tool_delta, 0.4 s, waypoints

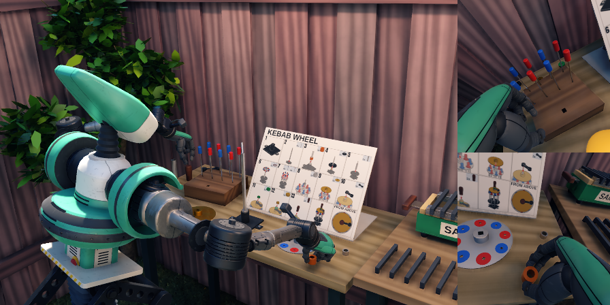R 218 857 1305, -17 93 33, 89 -1 46, 21, tips 15 27 124, 24 63 126, 6 63 126, -10 40 60, -21 40 55. L -193 714 1810, 14 98 -10, -54 -1 -84, 13, tips 15 -27 124, 15 -67 125, 7 -43 74, -10 -40 66, -21 -39 60. Base. Camera 888, -2 36 93, 100 5 0

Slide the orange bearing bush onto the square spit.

R586493456500501500485t500510498i499495498m500495498r500501497l500501497 L500500500500500500499t500500500i500500500m500500500r500500500l500500500 B500500500
